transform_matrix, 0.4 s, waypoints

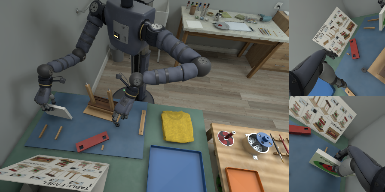R 672 -85 165, 0 0 -100, 93 38 0, 10, tips 15 33 124, 23 58 126, 6 59 125, -10 43 56, -22 42 51. L 492 311 240, 0 0 -100, -100 3 0, 92, tips 15 7 124, 24 -100 125, 6 -101 125, -10 -40 66, -21 -39 60. Base. Camera 765 596 922, -53 -30 -80, -57 82 6
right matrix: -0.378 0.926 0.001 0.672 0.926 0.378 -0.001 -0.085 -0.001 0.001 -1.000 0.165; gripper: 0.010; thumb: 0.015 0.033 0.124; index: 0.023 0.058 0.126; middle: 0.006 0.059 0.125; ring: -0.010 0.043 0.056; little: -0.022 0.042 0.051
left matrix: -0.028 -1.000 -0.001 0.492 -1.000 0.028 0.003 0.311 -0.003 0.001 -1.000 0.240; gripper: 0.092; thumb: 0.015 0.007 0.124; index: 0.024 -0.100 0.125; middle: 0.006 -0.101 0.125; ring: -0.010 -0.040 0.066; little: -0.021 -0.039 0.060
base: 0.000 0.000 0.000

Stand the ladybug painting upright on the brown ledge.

right matrix: -0.406 0.914 0.007 0.676 0.914 0.406 0.000 -0.066 -0.003 0.006 -1.000 0.165; gripper: 0.000; thumb: 0.019 0.059 0.114; index: 0.021 0.043 0.120; middle: 0.006 0.047 0.119; little: -0.021 0.042 0.051
left matrix: -0.020 -1.000 -0.003 0.491 -1.000 0.020 0.003 0.314 -0.003 0.003 -1.000 0.240; thumb: 0.015 0.006 0.124; index: 0.024 -0.101 0.126; little: -0.022 -0.039 0.059
base: -0.001 0.000 -0.023
